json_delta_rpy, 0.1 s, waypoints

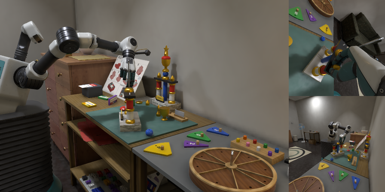R 436 -591 917, -13 9 -99, -58 -81 0, 12, tips 23 34 123, 24 59 125, 7 62 125, -10 43 56, -22 42 51. Base. Camera -404 -1550 1210, 68 69 -27, 71 -70 0

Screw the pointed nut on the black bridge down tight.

{"arm": {"position": {"x": -1.7, "y": 0.9, "z": -0.1}, "rotation": {"roll": 0.1, "pitch": 0.2, "yaw": -0.1}, "grip": 0.01, "thumb": {"thumb_x": -4.8, "thumb_y": 22.7, "thumb_z": -8.1}, "index": {"index_x": -2.8, "index_y": -12.7, "index_z": -4.9}, "middle": {"middle_x": -1.0, "middle_y": -13.7, "middle_z": -6.1}, "ring": {"ring_x": 0.7, "ring_y": -0.4, "ring_z": 0.2}, "little": {"little_x": 0.6, "little_y": -0.4, "little_z": 0.8}}, "base": {"forward": 0.1, "left": 0.1, "turn_left": 0.0}}
